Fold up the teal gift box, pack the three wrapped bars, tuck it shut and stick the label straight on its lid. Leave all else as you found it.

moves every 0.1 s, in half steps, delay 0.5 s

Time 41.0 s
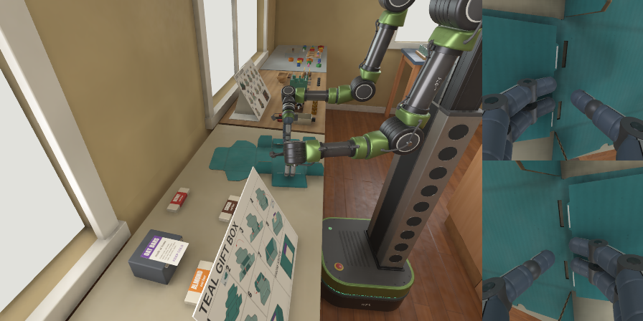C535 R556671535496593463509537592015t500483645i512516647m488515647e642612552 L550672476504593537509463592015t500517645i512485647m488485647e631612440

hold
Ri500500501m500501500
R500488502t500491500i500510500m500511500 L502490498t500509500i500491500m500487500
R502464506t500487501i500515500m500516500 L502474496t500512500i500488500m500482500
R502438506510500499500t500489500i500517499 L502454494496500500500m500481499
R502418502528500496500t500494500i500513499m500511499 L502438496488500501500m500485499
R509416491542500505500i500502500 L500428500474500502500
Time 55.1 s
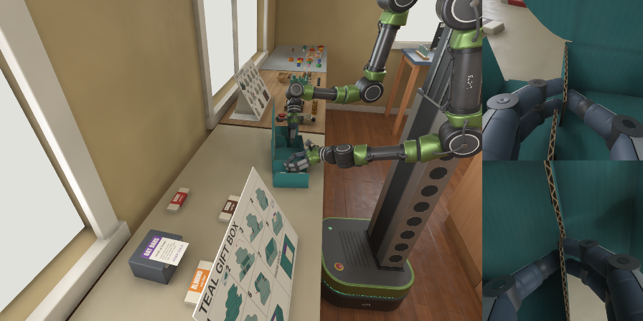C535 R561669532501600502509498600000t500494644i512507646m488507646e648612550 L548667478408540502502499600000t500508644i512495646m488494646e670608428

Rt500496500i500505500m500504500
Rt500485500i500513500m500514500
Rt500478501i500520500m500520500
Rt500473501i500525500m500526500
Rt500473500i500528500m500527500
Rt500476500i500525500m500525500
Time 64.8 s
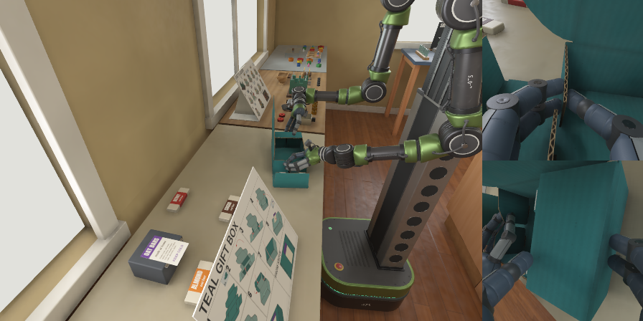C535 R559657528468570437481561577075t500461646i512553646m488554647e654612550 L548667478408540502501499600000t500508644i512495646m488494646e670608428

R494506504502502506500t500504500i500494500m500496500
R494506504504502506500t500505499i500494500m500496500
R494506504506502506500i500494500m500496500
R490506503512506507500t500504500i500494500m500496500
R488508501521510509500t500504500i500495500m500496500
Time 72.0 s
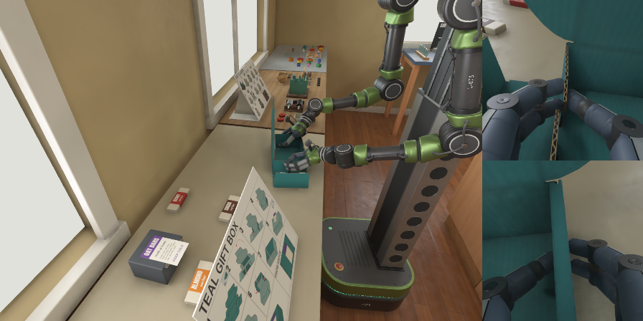C535 R547673532431572505507499600007t500489642i512513645m488513644e670611551 L548667478408540501501499600000t500508644i512495646m488495646e670608428

hold
R502532500495498514500
R502536500
R504540500495500514500
R504544500
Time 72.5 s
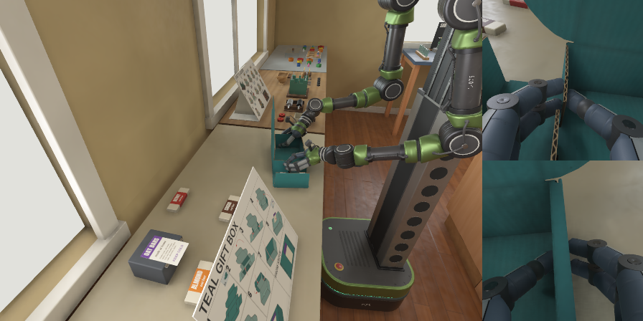C535 R547673532431572506507497600008t500488643i512513645m488513645e670611551 L548667478408540501501499600000t500508644i512495646m488495646e669608428

R506546500491502511500
hold
hold
hold
R506538502490506507500
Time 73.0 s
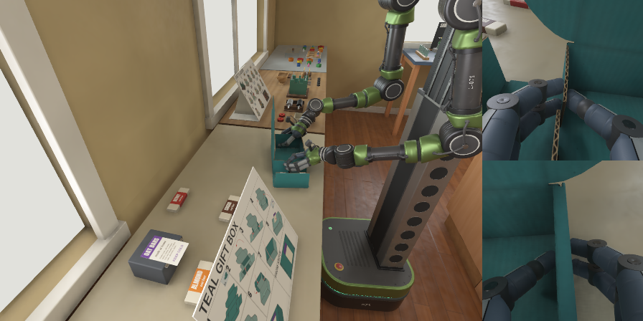C535 R547672532429570507505495600008t500488644i512513645m488513645e670611551 L548667478408539501501499600000t500508644i512495646m488494646e669608428

R506530502490506503500
R506522502490504503500
R504516500490502505500
R502518500i500499500
R500522500499498516500
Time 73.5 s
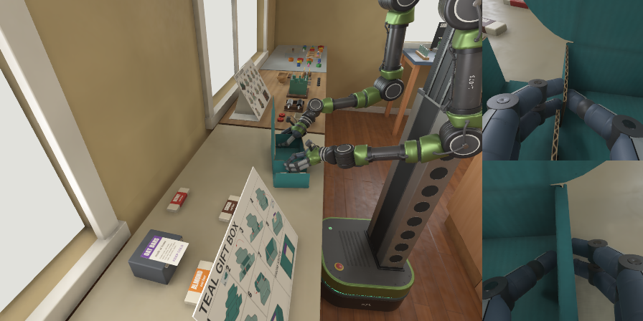C535 R547672532428570506504495600008t500488644i512514645m488513645e670611551 L548667478408539501501499600000t500508644i512495646m488494646e669608428

R502528500499498518500
R502536500
R502540500501496516500
R504542500
R504546500493502512500
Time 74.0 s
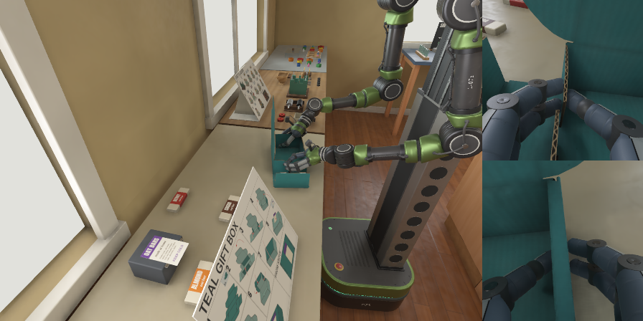C535 R547673532432573505507499600008t500488644i512513645m488513645e670611551 L548667478408540501501499600000t500508644i512495646m488495646e670608428

hold
Rm500499500
Lt500474485i500530480m500522487
hold
Rt500503499
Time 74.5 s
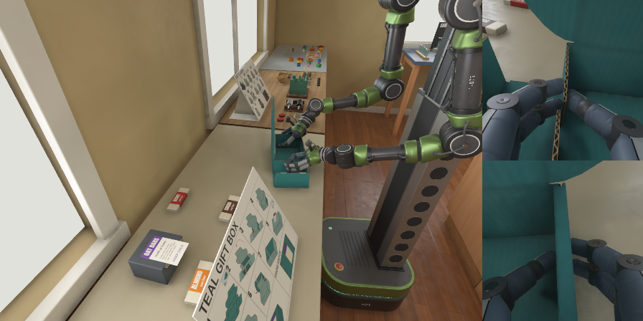C535 R547673532429570506504495600008t500488644i512513645m488513645e670611551 L548667478408539501501499600000t500508644i512495646m488494646e669608428

R508542501t500506498i500495498m500496499
R506534502490506505500t500508497i500493498m500494499
R506526500490506501500t500508497
R504516500490504499500t500508497i500493498m500494499
R502508498492500497500t500509496m500495498
R498498498498496496500m500494498
R498496500499498492500i500493498
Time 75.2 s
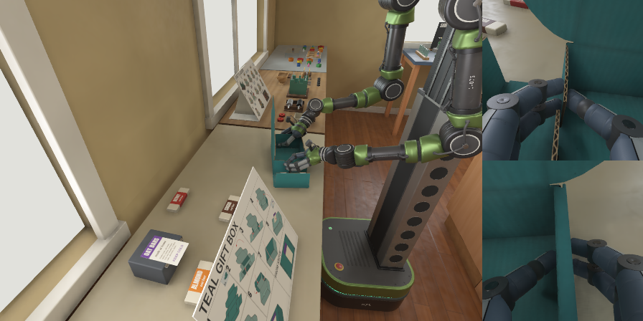C535 R547672532429570506504495600006t500489643i512513645m488512645e670611551 L548667478408539501501499600000t500508644i512495646m488495645e669608428

R498496500499500490500t500509497
R498498500499500492500
R500498500
Ri500492497m500492497
hold
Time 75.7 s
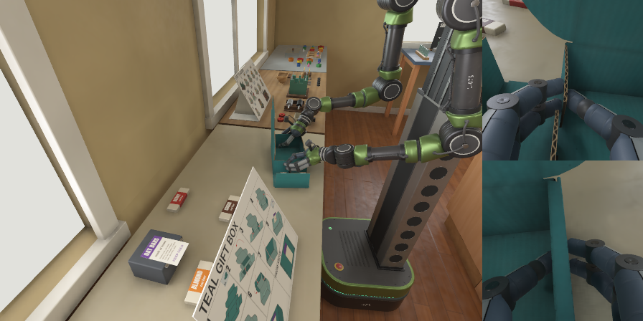C535 R547673532435576504506499600005t500490643i512511645m488512646e669611551 L548667478408540501501499600000t500508644i512495646m488495645e670608428

hold
R500500500498498506500t500508497i500493498m500493497
R502502500499498512500t500506498i500494498m500494498
R502502500499498516500t500505498i500495498m500495498
R504504500501498516500
R502506500501500514500t500505498m500496498
R502512502501500510500t500504498i500495498
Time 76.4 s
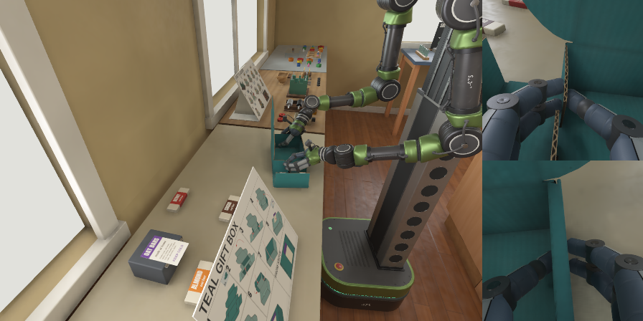C535 R547673532438579504506499600005t500490644i512511646m488512646e667611550 L548667478408539501501499600000t500508644i512495646m488495645e670608428

R502516500501500508500i500496499m500496499
R502520500501500510500m500497499
R504522500t500504499
R504524500501500512500
R504526500i500497499
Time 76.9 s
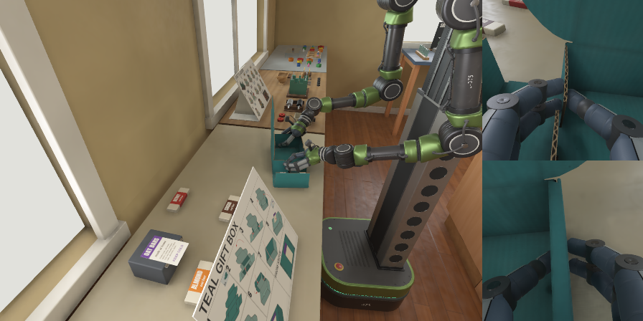C535 R547673532431573503505500600005t500489644i512512646m488512646e670611550 L548667478408539501501499600000t500508644i512495646m488495645e670608428

R504528498
hold
R502528498501498514500
hold
hold
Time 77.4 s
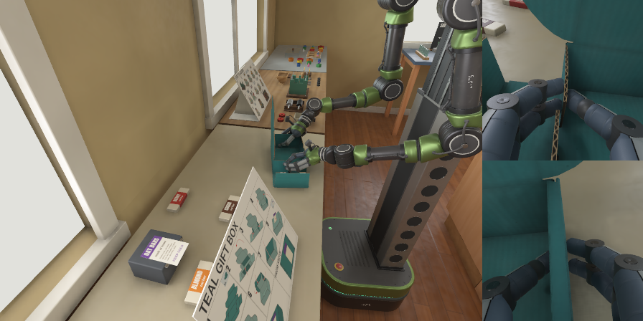C535 R547673533431572504506500600006t500489644i512511646m488512646e670611550 L548667478408539501501499600000t500508644i512495646m488495645e670608428

hold
R504532498
R504536498499500516500
R504538498499500516500
R504542498497500516500
R504544498495502514500
R506542498
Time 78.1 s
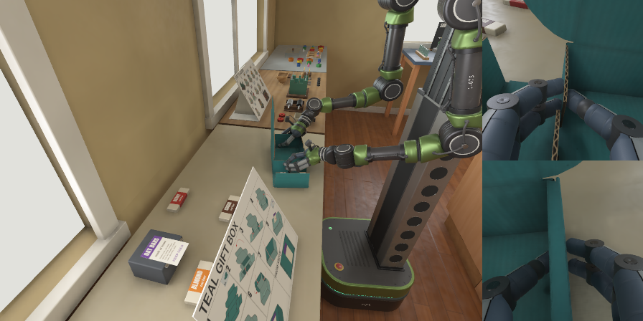C535 R547673533431573504505500600006t500488645i512511646m488511645e669611550 L548667478408539501501499600000t500508644i512495646m488495645e669608428

hold
hold
R506532500490506507500
R506524502492506503500t500513494i500491496m500492497
R506520500t500523487i500482492m500484493
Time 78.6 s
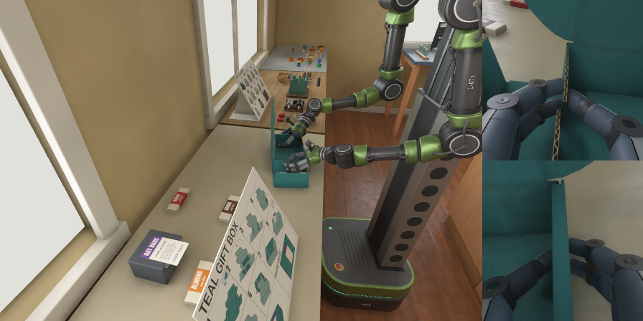C535 R547673533429570505503496600006t500488645i512511646m488511645e669611550 L548667478408539501501499600000t500508644i512495646m488495645e669608428

R506516500t500531480i500477488m500479489
R504514500m500479489
hold
R504514500501498508500m500479489
hold
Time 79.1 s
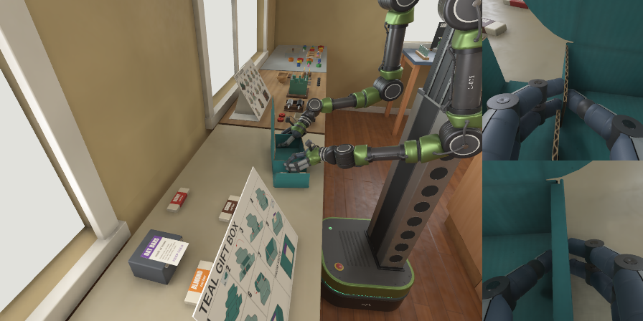C535 R547673533430571506503495600006t500488645i512511646m488510645e669611550 L548667478408539501501499600000t500508644i512495646m488495645e670608428

hold
hold
L500500502500500500500
hold
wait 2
L500500502500500500500
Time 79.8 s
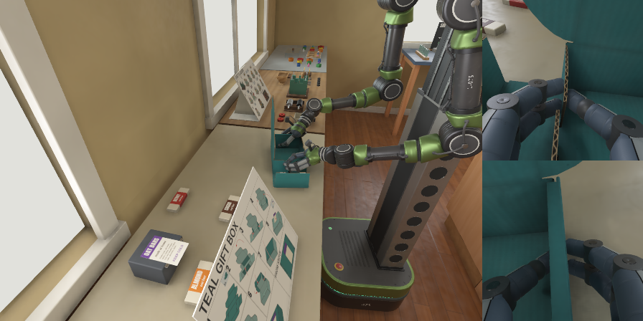C535 R547673533431572505505499600003t500489644i512509645m488509645e669611550 L548667478408540501501499600000t500508644i512495646m488495645e670608428

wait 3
Lt500481490i500522487m500515492
Lt500494498i500507497m500505498
Lt500501500i500499500m500499500
Lt500502500i500498500m500498500
Lt500503500i500497500m500497500
Lt500504500i500495500m500495500
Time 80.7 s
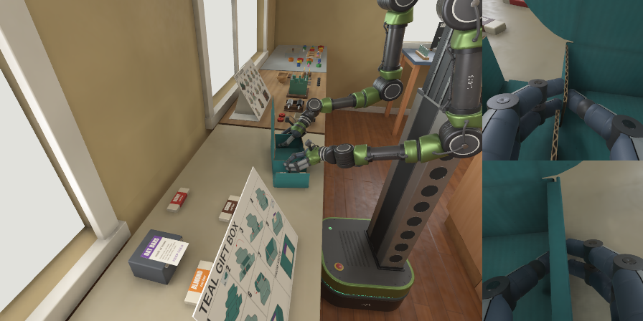C535 R547673533431572505505499600003t500489644i512509645m488509645e670611550 L548667478408540501501499600000t500509644i512495646m488494646e670608428

Lt500515500i500485500m500486500
Lt500526499i500478500m500478500
Lt500536498i500473500m500473501
Lt500541495i500471500m500471500
Lt500539494i500475500m500475500
Lt500529494
hold
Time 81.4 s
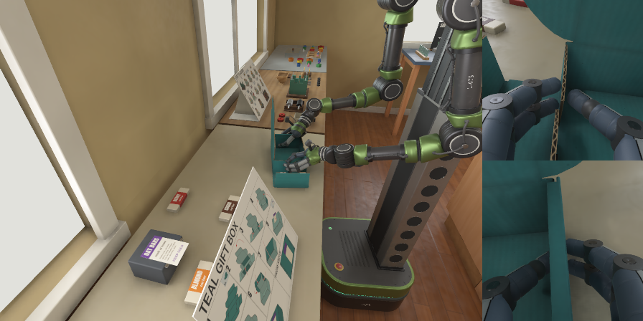C535 R547673533431572505505499600003t500489644i512509645m488509645e670611550 L548667478408540501501499600011t500516645i512488646m488488646e670608428

Lt500505500
L500498500t500497503
L500486500498500504500t500492504
L502474500t500489504
L506462500t500487504
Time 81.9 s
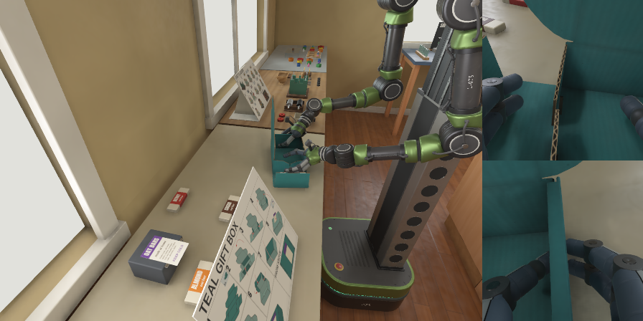C535 R547673533431572505505499600003t500489644i512509645m488509645e670611550 L548667478409540501501499600103t500571640i512450647m488450647e670608428

L508456499498502500500t500486503
L510454497500502498500t500489502
L510452493502504494500
L509454483505508484500
L510460471506512474500
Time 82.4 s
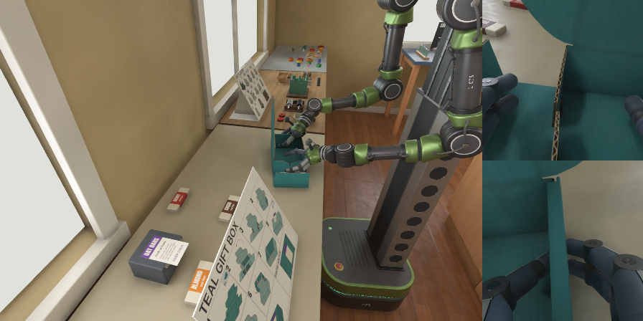C535 R547674533431572505505499600003t500489644i512509645m488509645e670611550 L548665478408539501501499600104t500569642i512448647m488448646e671607427

L510468463508516465500
L511476459508516463500
L509480459508516461500
L507480459510514461500
L505478460512512461500
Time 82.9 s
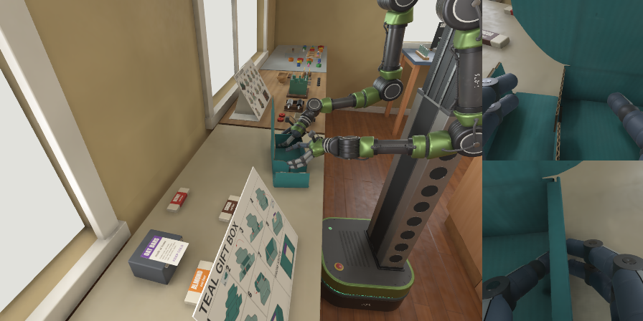C535 R547673533431572504505499600003t500489644i512509645m488509645e670611550 L550655477410542504503498600090t500555645i512448647m488448646e676605427

L504476462513510461500
L504474464515506461500
L502476464517502461500
L498480466520500463500
L496490468524498464500
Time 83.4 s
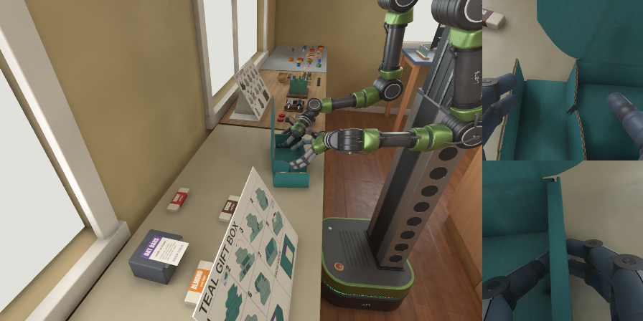C535 R547673533431572504505499600003t500489644i512509645m488509645e669611550 L553650469425564517513489599090t500555645i512448647m488448646e678606439

L496508472528498468500
L496528476532500474500
L497548480535500480500
L495562484535500484500
L495568492533500486500
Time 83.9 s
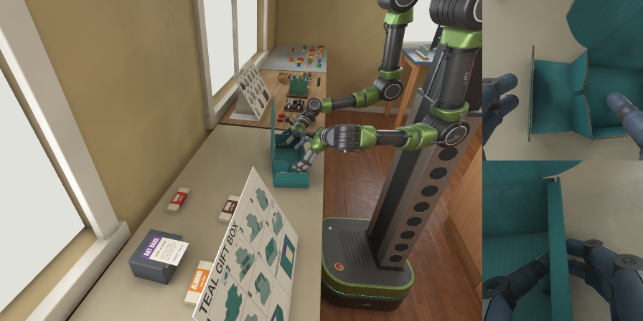C535 R547674533431572504505499600003t500489644i512509645m488509645e670611550 L554645461447580529512473596090t500555645i512448647m488448646e666609445

L496566500527500490500
L499558512518500493500
L501548520
L502542524
L502536526
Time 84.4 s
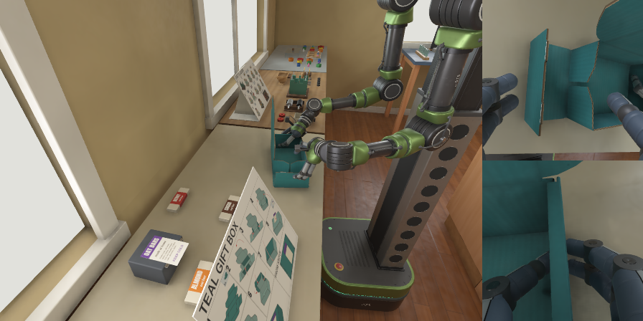C535 R547674533431572504505499600003t500489644i512509645m488509645e670611550 L554652456462579548505449586090t500555645i512448647m488448646e655612444

L502524528
L502512528
L502502528
L502498524
L501496518
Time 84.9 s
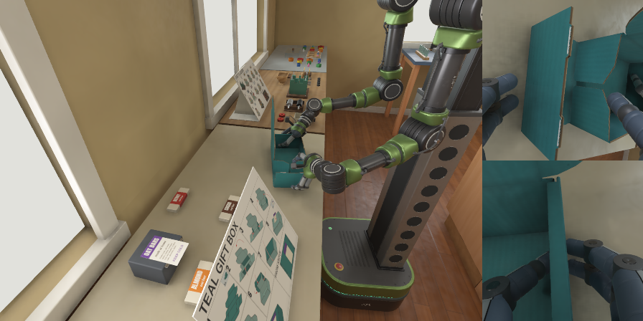C535 R547674533431572505505499600003t500489644i512509645m488509645e670611550 L554664458466574558502438579090t500555645i512448647m488448646e650612442

L501494512m500504501
L503486510m500506501
L503478512m500508502
L501468514m500510502
L501462516m500511502
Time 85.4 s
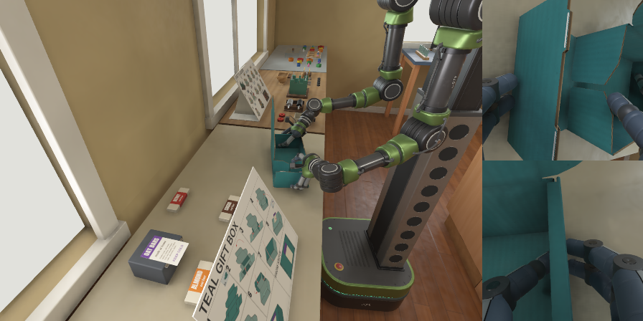C535 R547674533431572505505499600003t500489644i512509645m488509645e670611550 L554667463466574558502439579092t500555645i512448647m488444646e651612442

L501458518m500513502
L501456522m500515502
L502458528m500516502
L502462532m500518501
L504470534m500518501
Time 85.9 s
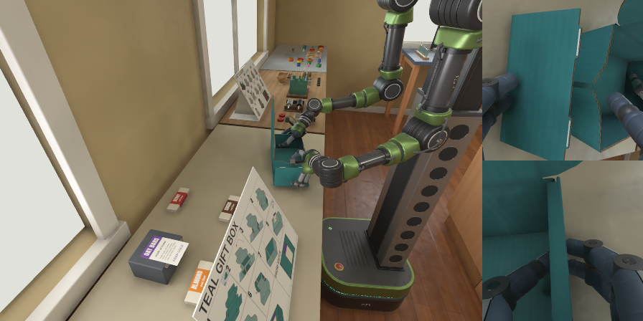C535 R547674533431572505505499600003t500489644i512509645m488509645e670611550 L554664465466574558502439579094t500555645i512448647m488440646e653612443

L504478528m500519501
L502492502m500518501
L500506470m500516501
L498516442m500511501
L495524428504500500500m500505501
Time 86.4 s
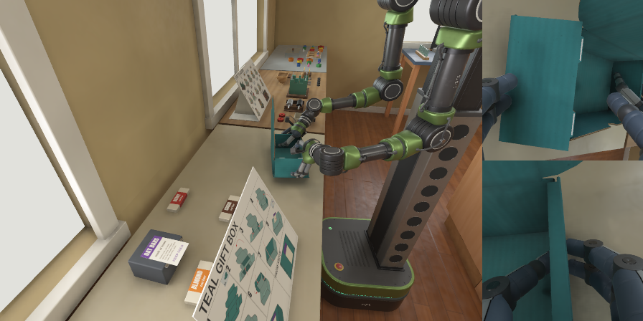C535 R547674533431572505505499600003t500489644i512510645m488509645e670611550 L554655468466575557502440580093t500555645i512448647m488440646e655612443

L496544438m500499501
L499562458m500490500
L501568480m500488499
L502560494
L500540500
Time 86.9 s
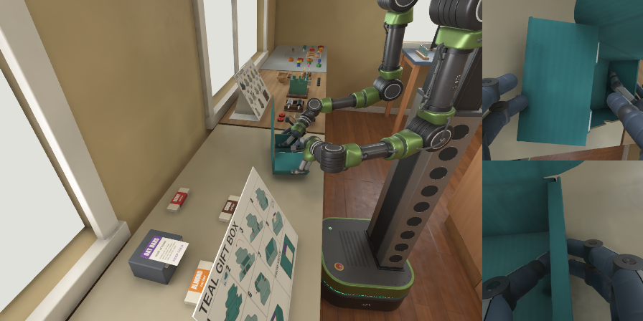C535 R547674533431572504505499600003t500489644i512509645m488509645e670611550 L554653466466574558502439579085t500555645i512448647m488458647e655612443

Lm500497500
hold
Lm500499500
hold
hold
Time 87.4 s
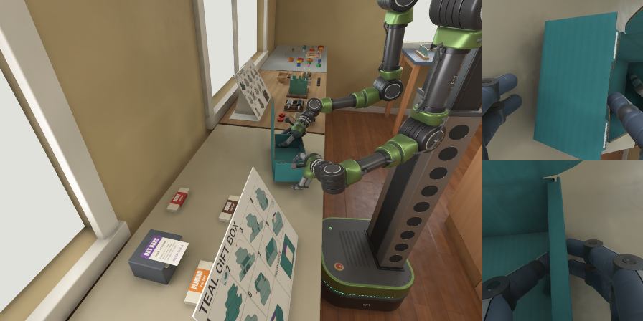C535 R547674533431572505505499600003t500489644i512510645m488509645e670611550 L554664458466573559502438578089t500555645i512448647m488450647e649612442

hold
hold
L498500502
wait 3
L500500502
L497498514
L496498530
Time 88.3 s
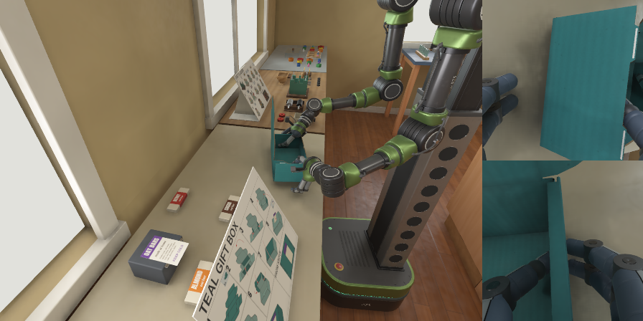C535 R547674533431572505505499600003t500489644i512510645m488509645e670611550 L554667458466574559502438579090t500555645i512448647m488447647e649612442

L497498544
L500498554
L501490552
L503482546
L503470540
L502462538
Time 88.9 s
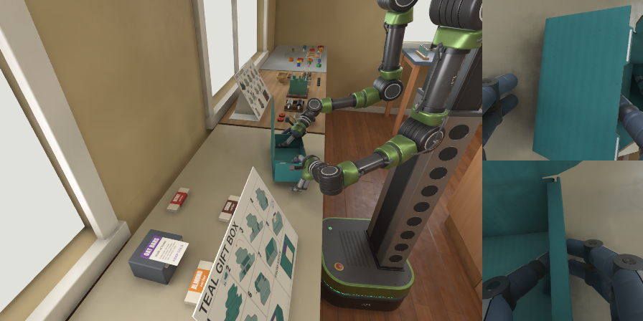C535 R547674533431572505505499600003t500489644i512510645m488509645e670611550 L553667461466574558502438579090t500555645i512448647m488447647e649612442

L503458540
L505460542500504502500
L509468542502516504500
L512476537505528508500
L516486535505538512500i500502500m500502500
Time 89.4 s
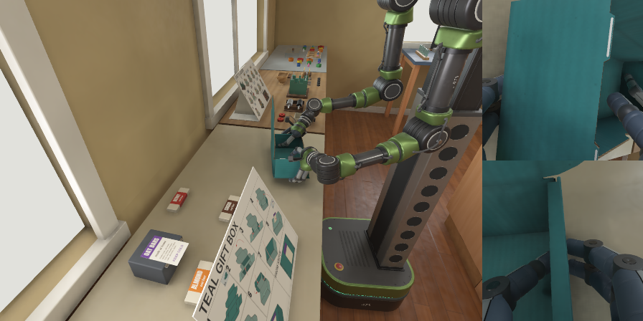C535 R547674533431572504505499600003t500489644i512510645m488509645e670611550 L553663471466574558502439579091t500555645i512446646m488447647e653612442

L518496531505538512500m500503500
L513500521505528508500i500503500
Lm500503500
Li500503501
Lm500503501
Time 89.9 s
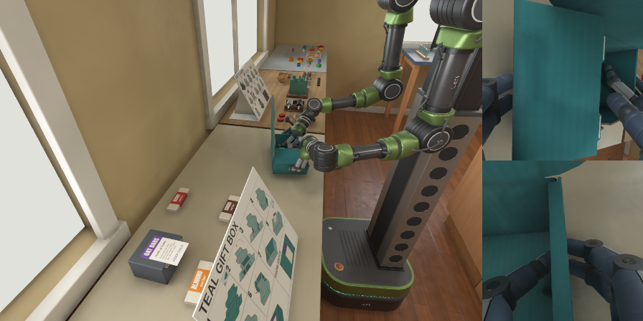C535 R547674533431572504505499600003t500489644i512510645m488509645e670611550 L555656479470573562512438578092t500555645i512446646m488445646e654612441

Li500503501
hold
Lt500499500i500502500m500502500
L500502502t500490500i500499500m500500499
L498504500498500502500t500488500m500499500
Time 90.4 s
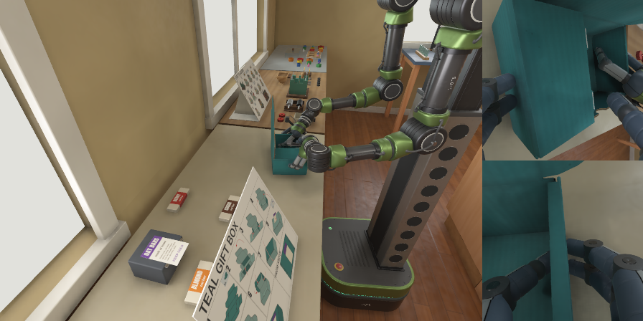C535 R547674533431572504505499600003t500489644i512510645m488509645e670611550 L557656482477570568526437574091t500555645i512446646m488446646e649612441

L496506500498500504500t500488500
L494506498496500506500t500488500
L494506498496498506500t500488500
L494506496496498506500t500488500
L494506496498498506500t500498499i500504500m500504500
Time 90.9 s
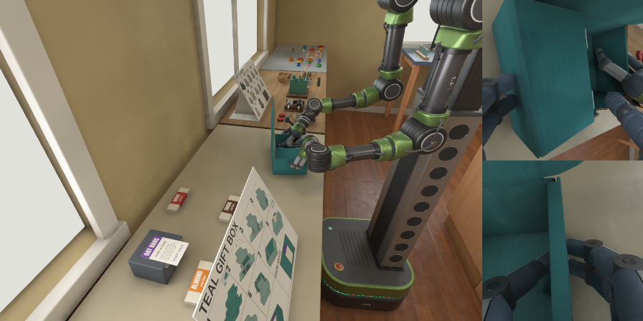C535 R547674533431572504505499600003t500489644i512510645m488509645e670611550 L557656482477570568526437573088t500552645i512447647m488447647e649612441

L494506496498500506500t500500499i500505500m500505500
L492506497496500506500t500498499i500509500m500508500
L492506497496498506500
L492506497496498506500t500496500m500506500
L494506498498498506500t500496500i500506500m500505500
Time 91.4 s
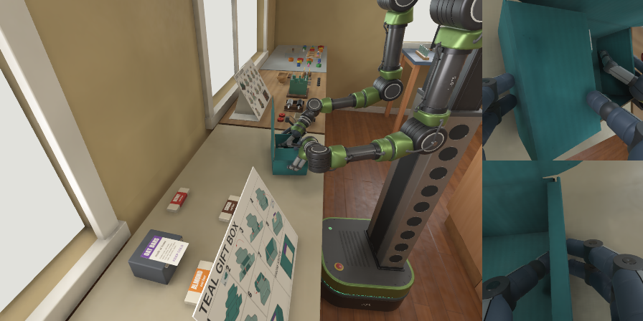C535 R547674533431572504505499600003t500489644i512510645m488509645e670611550 L556657481474571566528440575069t500532645i512445647m488446647e649612441

L494506498498500506500t500496500m500505500
L494506496496498506500t500496500i500505500m500505500
L492506499491496509500t500496500i500505500m500505500
L488508501483490509500t500496500i500505500
L486508505475488512500t500496500i500505500m500504500
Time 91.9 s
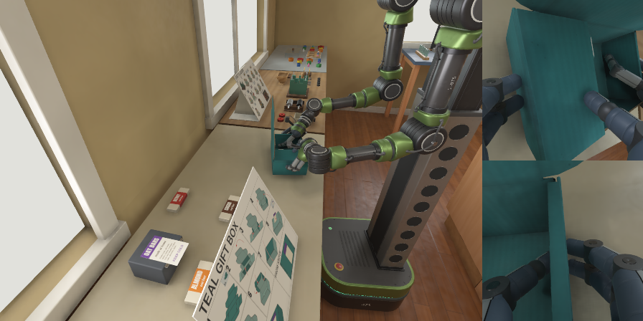C535 R547674533431572504505499600003t500489644i512510645m488509645e670611550 L554659480470571564530443577059t500530645i512453647m488454647e649612441

L484510507473484512500t500496500i500505500m500504500
L485508511471482512500t500496500i500505500m500504500
L485508513469480510500i500505500m500504500
L487508513467480510500t500496500i500505500m500504500
L487510513467478512500t500496499i500505499m500504499
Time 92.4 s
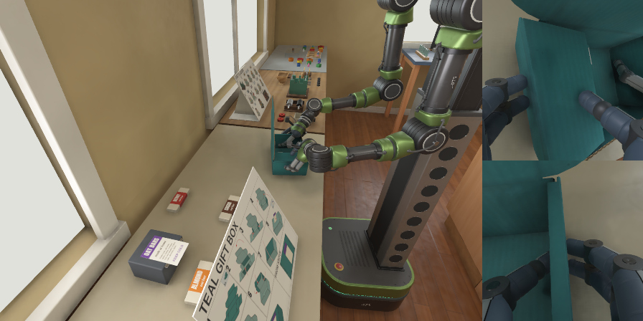C535 R547674533431572505506499600003t500489644i512510645m488509645e670611550 L552660480463573558530450582049t500524645i512458646m488459647e651612441

L487514511467478512500i500505500
L487518509469480512500
L482522507469480510500m500504500
L482528505469480510500
L480534505468480508500
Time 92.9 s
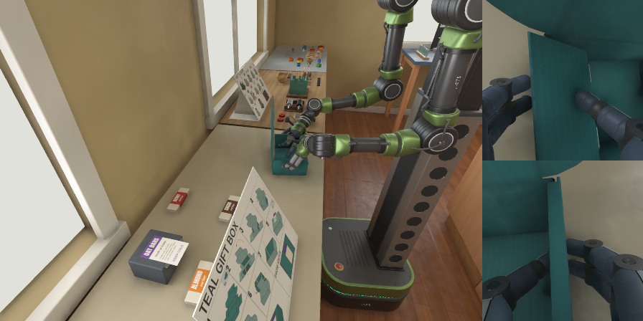C535 R547673533431572505506499600003t500489644i512510645m488509645e670611550 L548662481451580534521473594042t500522645i512462647m488463647e657611439

L480540501470480508500
L482542499474484504500
Lt500491500i500509499m500509499
hold
Lt500490500i500512498m500512498
